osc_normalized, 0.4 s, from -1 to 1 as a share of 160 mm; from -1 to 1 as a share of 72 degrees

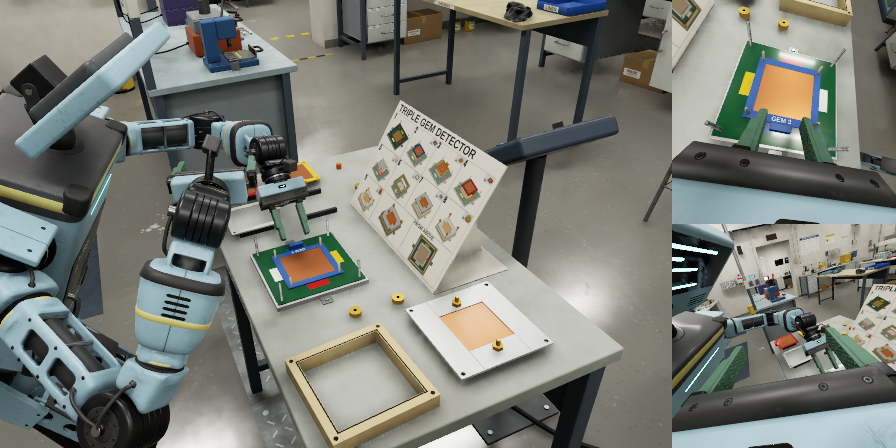R 428 -142 335, 2 100 -10, 100 -3 -1, 110. L 548 40 61, 20 -68 -71, -96 -28 0, 46. Base. Camera 554 -1004 749, 7 84 -54, 99 -12 -5

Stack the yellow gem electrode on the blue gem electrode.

[0.000, 0.000, 0.000, 0.000, 0.000, 0.000, -1.00, 0.006, 0.075, 0.008, 0.000, 0.000, 0.000, 0.06, 0.000, 0.000, 0.000]
